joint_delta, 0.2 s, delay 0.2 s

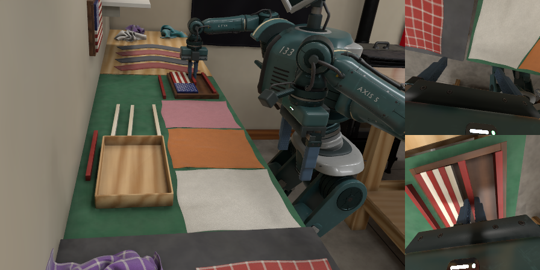R joints 74 108 -80 107 -87 84 -92, 275 -555 36, 0 0 -100, -100 -3 0, 11. L joints 101 108 -69 132 110 -115 28, 219 420 172, 0 0 -100, 0 -100 0, 110. Torso joints 318. Base. Camera 538 1061 535, -18 -89 -43, -98 16 8

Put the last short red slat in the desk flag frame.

R497498496499498493501497
